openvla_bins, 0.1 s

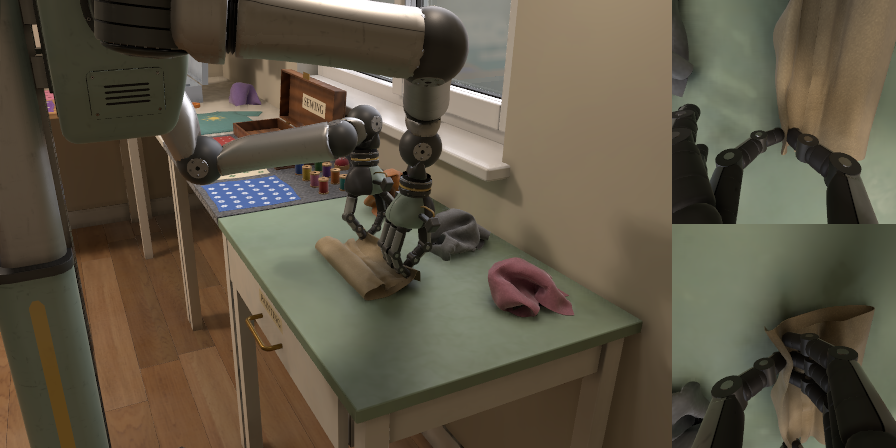R 132 79 1181, -8 93 36, -92 7 -39, 0, tips 0 -6 143, 23 8 145, 0 11 146, -23 7 145. L 67 17 1329, 4 97 24, -91 13 -39, 0, tips 0 11 144, 23 -90 139, 0 -7 145, -23 -90 139. Base. Camera 1327, -1 -92 -39

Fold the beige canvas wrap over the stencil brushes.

127 126 126 129 129 125 0 128 128 128 128 128 128 128 128 128 128 128 128 127 125 126 129 129 126 0 128 128 128 128 128 128 128 128 128 128 128 128 128 128 128
